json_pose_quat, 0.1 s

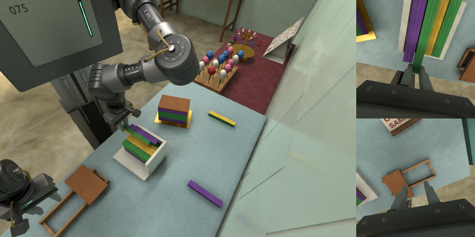R 380 -290 156, 0 0 -100, 0 -100 0, 42. L 256 41 117, 0 0 -100, 22 -98 0, 18. Base. Camera 708 -108 741, -41 45 -79, 69 72 5
{"right": {"position": [0.380, -0.290, 0.156], "rotation": [0.001, 1.000, 0.000, -0.002], "gripper": 0.042}, "left": {"position": [0.256, 0.041, 0.117], "rotation": [0.001, -0.994, -0.110, 0.002], "gripper": 0.018}, "base": [0.000, 0.000, 0.000]}

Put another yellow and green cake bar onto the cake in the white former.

{"right": {"position": [0.380, -0.291, 0.157]}, "left": {"position": [0.261, 0.043, 0.113], "rotation": [0.001, -0.994, -0.111, 0.001], "gripper": 0.015}}
